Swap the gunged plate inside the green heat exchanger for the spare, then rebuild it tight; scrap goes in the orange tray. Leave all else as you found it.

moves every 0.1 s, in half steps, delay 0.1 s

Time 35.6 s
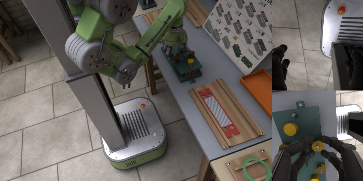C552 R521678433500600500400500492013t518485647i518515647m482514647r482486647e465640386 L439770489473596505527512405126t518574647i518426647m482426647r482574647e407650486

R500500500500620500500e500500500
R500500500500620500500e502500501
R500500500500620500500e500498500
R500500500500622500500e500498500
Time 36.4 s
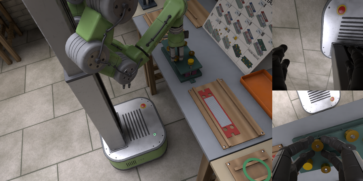C552 R521678433500600500509500600013t518485647i518515647m482514647r482486647e465640386 L439770489473596505527512405126t518574647i518426647m482426647r482574647e407650486

R498502499500620500500e498500499
R500504500501620498500e498502499
R500506500501620498500t500504500i500496500m500497500r500503500
R500508500500620500500t500506500i500494500m500495500r500505500e502514501
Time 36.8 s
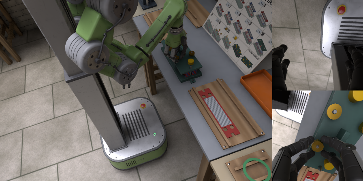C552 R521679433500600500582500558013t518486647i518514647m482514647r482486647e465640386 L439770489473596505527512405126t518574647i518426647m482426647r482574647e407650486

R500506500500614500500t500506500i500494500m500495500r500505500
R501506498500574500500t500506500i500495500m500495500r500506500
R501502498500520500500t500501500i500500499m500500499r500506500
R500500500500456500500t500502499i500498499m500498499r500502499
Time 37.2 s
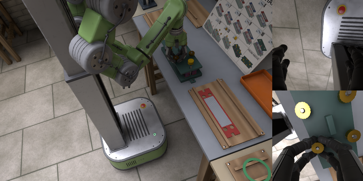C552 R521680433500600500600500497000t518492647i518507647m482509647r482491647e466643387 L439770489473596505527512405126t518574647i518426647m482426647r482574647e407650486

R500500500500408500500t500516492i500478489m500478489r500521489
R500500500500384500500t500528483i500461474m500462475r500538473
R500498500500380500500t500535474i500453459m500455461r500546459
R500498500500380500500t499531476m500459464r500543461
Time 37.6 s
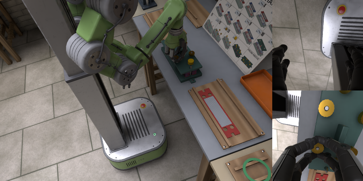C552 R521680433500600500581500558000t519498645i518504646m482502644r482496645e465641386 L439770489473596505527512405126t518574647i518426647m482426647r482574647e407650486

R500498500500380500500e494470495 Le499500502
R500498500500380500500
R500498500500380500500
R500498500500380500500i500454459
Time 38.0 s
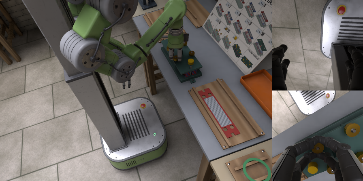C552 R521680433500600500498500600000t520501643i518505646m482502643r482496645e464634385 L439770489473596505527512405126t518574647i518426647m482426647r482574647e407650486

R500498500500378500500t499528479m500460465e500490500
R500498500500380500500i500453458e500498500 Le503498500
R500498500500380500500e502502501
R500498500500380500500e500502500
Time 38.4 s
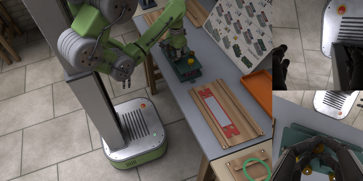C552 R521680433500600500429500571000t520501642i518506647m482502643r482495646e463633385 L439770489473596505527512405126t518574647i518426647m482426647r482574647e407650486

R500498500500380500500i500452457
R498500499500378500500i500452456e500496500
R498500499500380500500e500506500 Le503498500
R498500499500380500500t498526480e500508500
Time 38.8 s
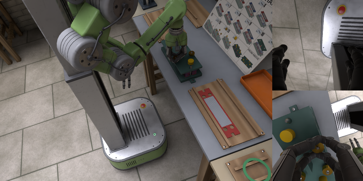C552 R521680433500600500400500491000t520502642i518508648m482501643r482495646e464632385 L439770489473596505527512405126t518574647i518426647m482426647r482574647e407650486

R500498500500378500500
R501498498500380500500r500545459e498498499
R500500497500380500500e500502500
R501498498500380500500e498502499
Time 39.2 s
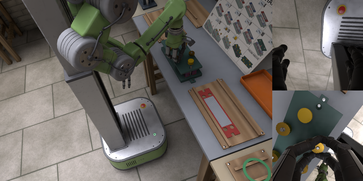C552 R521680433500600500442500418000t520502642i518508648m482501643r482493647e464632385 L439770489473596505527512405126t518574647i518426647m482426647r482574647e407650486

R501498498500380500500e500498500
R501500498502380501500m500461466r500547458e500500500
R500500500502380501500e500502500
R500498500500380500500
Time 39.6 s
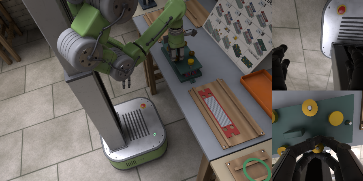C552 R521680433500600500535500407000t520502642i518508648m482501643r482493647e463633385 L439770489473596505527512405126t518574647i518426647m482426647r482574647e407650486

R500498500500388500500i500451456m500462467r500546459e498490499
R500500500500428500500t498517489i500460470m500471479r500537472
R502500501500470500500t499499500i500484490m500493496r500514491
Rt499485504i500504498m500511503r500495499
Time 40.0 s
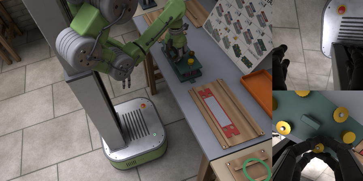C552 R521680433500600500578500438000t520502642i518508648m482501643r482493647e463632384 L439770489473596505527512405126t518574647i518426647m482426647r482574647e407650486

Rt499485505i500506499m500514504r500492501
Rt499486504m500514504r500491501
R500498500t499493502i500506501m500512503
Rt499498500i500502500
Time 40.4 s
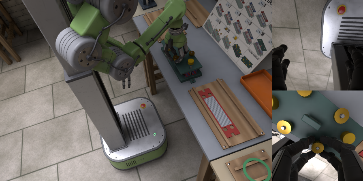C552 R521680433500600500579500439011t519486647i518513647m482513646r482487646e463631385 L439770489473596505527512405126t518574647i518426647m482426647r482574647e407650486

Rm500501501
Rt500501500m500498500r500500501
Rr500501500
Rr500501500
hold
R500500500500508500500
R500494500500550500500
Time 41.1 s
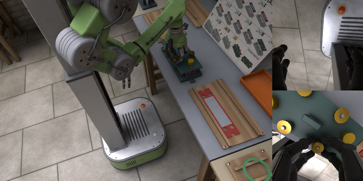C552 R521680433500600500579500438013t518485647i518514646m482515647r482485647e463631385 L439770489473596505527512405126t518574647i518426647m482426647r482574647e407650486

R500490500500592500500
R501492498500616500500
R501498498500620500500
R500500500500620500500
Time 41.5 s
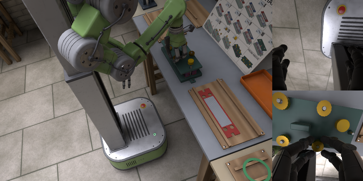C552 R521678433500600500535500406013t518485647i518514646m482515647r482486647e464634385 L439770489473596505527512405126t518574647i518426647m482426647r482574647e407650486

R500500500500620500500
R500500500500620500500
R500500500500620500500e505512504
R500500500500620500500e502502501
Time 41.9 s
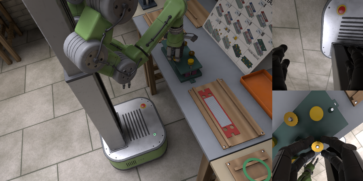C552 R521679433500600500441500419013t518486647i518514646m482515647r482486647e465640386 L439770489473596505527512405126t518574647i518426647m482426647r482574647e407650486

R500500500500620500500e502498501
R500500500500620500500e502498501
R500500500500620500500
R500500500500620500500e502504501
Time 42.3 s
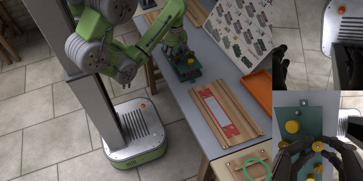C552 R521678433500600500402500482013t518486647i518514646m482515647r482486646e465639386 L439770489473596505527512405126t518574647i518426647m482426647r482574647e407650486

R500500500500620500500e500500500
R500500500500620500500e500498500
R500500500500620500500e500500500
R500500500500620500500e500498500
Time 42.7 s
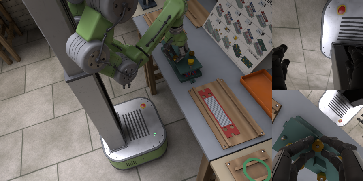C552 R521679433500600500423500563013t518486647i518514646m482515647r482486646e465640386 L439770489473596505527512405126t518574647i518426647m482426647r482574647e408650486

R500500500500620500500e498498499
R500500500500620500500e498500499
R500500500500620500500e498500499
R501500498500620500500e498500499
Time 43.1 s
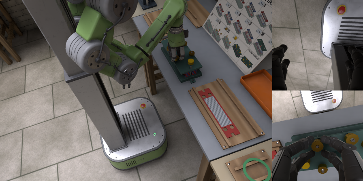C552 R521678433500600500498500600013t518486647i518514646m482515647r482486646e465640386 L439770489473596505527512405126t518574647i518426647m482426647r482574647e408650486

R501502498500620500500e498502499
R501504498500620500500e498504499
R500506500500620500500t500504500i500497500m500497500r500502500e500508500
R500508500500620500500t500506500i500495500m500495500r500504500
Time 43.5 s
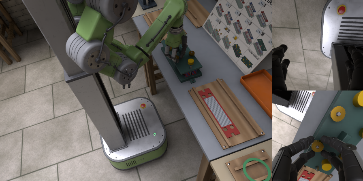C552 R521679433500600500575500566013t518486647i518514646m482514647r482486646e465640386 L439770489473596505527512405126t518574647i518426647m482426647r482574647e408650486

R500506500501614498500t500506500m500495500r500504500
R501504498501572498500t500506500i500502501m500494500r500505500
R500502500500520500500t500505499m500500499r500505500
R500500500499456502500r500505500
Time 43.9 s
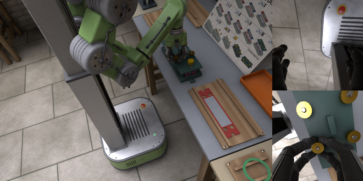C552 R521680433500600500600500498002t518492647i518510646m482510647r482490646e466644387 L439770489473596505527512405126t518574647i518426647m482426647r482574647e407650486

R500500500499408502500t500502499i500499499m500498499r500501499
R500500500500384500500t500514493i500479490m500478490r500520489e492472494 Le499500502
R500500500500378500500t499526483i500464476m500461475r500536474
R500498500500378500500t499533474i500454462m500455461r500545461
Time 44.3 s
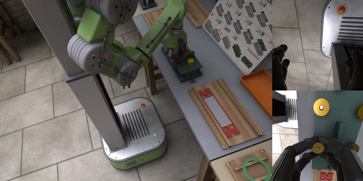C552 R521680433500600500587500548000t519496646i518509646m482506645r482494646e465641386 L439770489473596505527512405126t518574647i518426647m482426647r482574647e407650486

R502498501500380500500m500457462
R500498500502380501500t499529477i500457464m500460465
R500498500500380500500
R500498500500380500500i500456463
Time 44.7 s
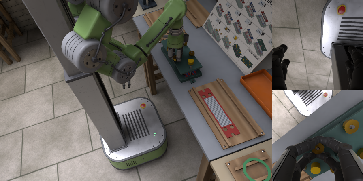C552 R521680433500600500519500598000t519501643i518507645m482502643r482495645e464636385 L439770489473596505527512405126t518574647i518426647m482426647r482574647e407650486

R500498500500378500500t499527479
R500498500500380500500e500492500
R500498500500380500500i500455462e500502500 Le503498500
R500498500500380500500e502506501
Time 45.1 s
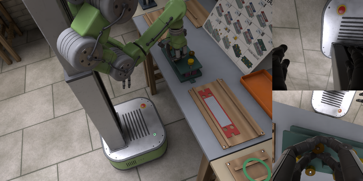C552 R521680433500600500437500578000t519501643i518508646m482501643r482495645e463633385 L439770489473596505527512405126t518574647i518426647m482426647r482574647e407650486

R500498500500378500500
R498498499500380500500i500455461e500498500
R498498499500380500500e500504500 Le503498500
R498498499500380500500t499524481
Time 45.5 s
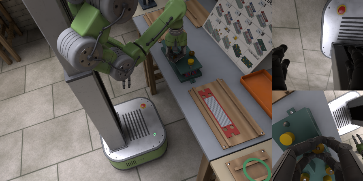C552 R521680433500600500400500502000t520504641i518508646m482501643r482494646e463633385 L439770489473596505527512405126t518574647i518426647m482426647r482574647e407650486

R498500499500380500500i500454460r500545460e500498500
R498500499500380500500e502502501
R501498498500380500500t498524482e502502501
R501498498500378500500e500500500
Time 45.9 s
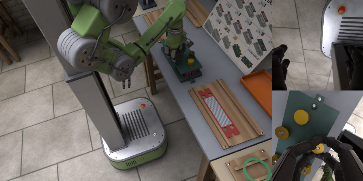C552 R521680433500600500433500425000t520504641i518509647m482501643r482493646e463633385 L439770489473596505527512405126t518574647i518426647m482426647r482574647e407650486

R501498498500378500500i500453459e500500500
R501498498500380500500e500500500
R500500500500380500500e500500500
R500500500500380500500e500500500
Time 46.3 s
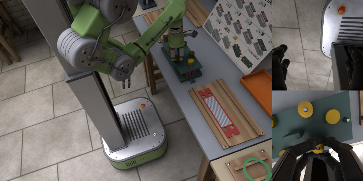C552 R521680433500600500515500401000t520504641i518510647m482501643r482493646e464633385 L439770489473596505527512405126t518574647i518426647m482426647r482574647e407650486

R501500498500388500500i500453460m500461467
R501498498500428500500t499515490i500462472m500470478r500536473
R500498500500472500500t499497501i500484491m500493496r500514492
Rt499483505i500502498m500511503r500495499
